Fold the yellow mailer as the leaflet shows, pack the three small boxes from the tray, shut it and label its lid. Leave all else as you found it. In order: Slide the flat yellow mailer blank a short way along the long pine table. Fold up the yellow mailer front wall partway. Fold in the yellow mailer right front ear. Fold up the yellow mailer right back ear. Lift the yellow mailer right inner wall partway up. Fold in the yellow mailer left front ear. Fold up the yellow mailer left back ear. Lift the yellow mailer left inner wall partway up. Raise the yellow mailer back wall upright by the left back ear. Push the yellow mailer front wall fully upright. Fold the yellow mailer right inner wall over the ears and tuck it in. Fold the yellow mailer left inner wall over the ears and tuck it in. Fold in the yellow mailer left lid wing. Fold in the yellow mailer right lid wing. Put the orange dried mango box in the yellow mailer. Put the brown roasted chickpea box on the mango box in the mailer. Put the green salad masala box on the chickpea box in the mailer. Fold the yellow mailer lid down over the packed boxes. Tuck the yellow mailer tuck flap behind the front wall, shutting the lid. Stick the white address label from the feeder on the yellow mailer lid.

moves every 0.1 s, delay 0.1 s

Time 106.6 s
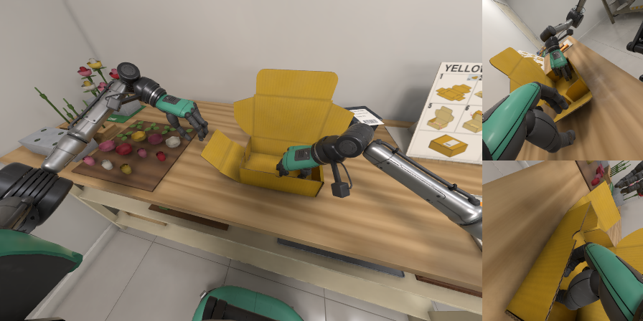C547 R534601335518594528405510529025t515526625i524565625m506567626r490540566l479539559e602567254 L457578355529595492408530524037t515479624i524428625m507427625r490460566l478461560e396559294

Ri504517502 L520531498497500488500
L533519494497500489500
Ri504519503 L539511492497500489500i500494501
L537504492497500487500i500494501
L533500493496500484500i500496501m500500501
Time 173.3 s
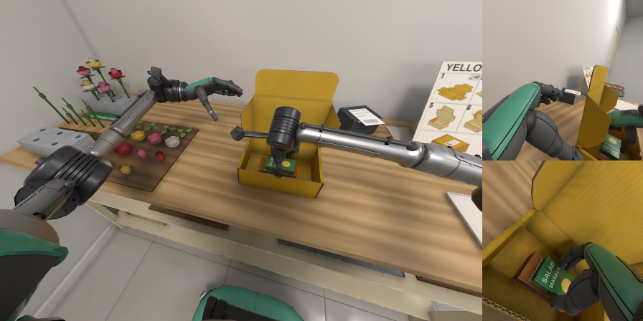C547 R524591340513599497526500597046t516517624i523578625m506577625r490543556l478542551e587542277 L483560375575549455435543437096t515512623i521394624m504394626r487393622l472397603e411559303

hold
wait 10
Rt499509499i500496500m500495499 L502499499t500491502i500508502m500503500r500504500l500503502
Rt500502500i500499500m500499500 L504499499t500489502i500514502m500509500r500509500l500507504
R500498500t500499500i500501500m500501500 L506500498i500511501m500511499r500512500l500510505
R500494499t500499500i500502500m500501500 L506500498t500494500i500505500m500511500r500511500l500503502
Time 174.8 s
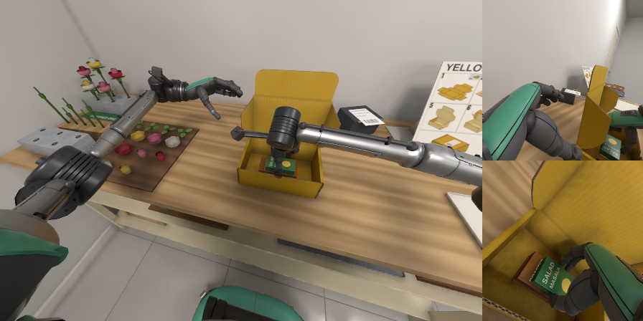C547 R524591340513599497526500597048t515516624i523578625m506578625r490543556l478542551e587542277 L484560375575549455435543437087t515504624i521404626m504399626r487399622l472402606e411559303

R501477495501498500500t500499500i500502500m500502500 L505500498t500496500i500503500m500505500r500505500l500503501
R504461488502495501500t500498500i500503500m500502500 L505499499t500497500m500505500r500504500l500502501
R510461477503489503500t500493500i500506500m500506500r500499502l500499501 L505499498t500495500i500503500m500502500
R515471467503485505500t500488500i500510500m500511500r500498504l500499504 L505499498t501484500i499508500m500505500
R521480465504482506500t500490500m500509500r500499503l500499503e545495459 L505500498t500497500i499500500m500501500
